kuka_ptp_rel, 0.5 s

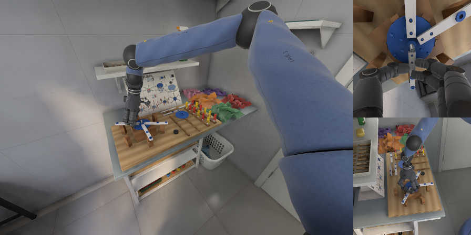R joints 118 14 -109 101 -59 27 16, 715 140 102, -4 23 -97, -97 23 9, 5, tips 0 -16 159, 15 15 161, -15 8 158. Torso joints 484. Base. Head -10 35. Camera 143 -18 517, 81 -14 -58, -17 -99 0

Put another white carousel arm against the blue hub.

GRIP(7.1)
SET_thumb({thumb_x 0.0, thumb_y -6.0, thumb_z 2.1})
SET_index({index_x 0.0, index_y 8.8, index_z 3.6})
SET_middle({middle_x 0.0, middle_y 1.3, middle_z -0.1})
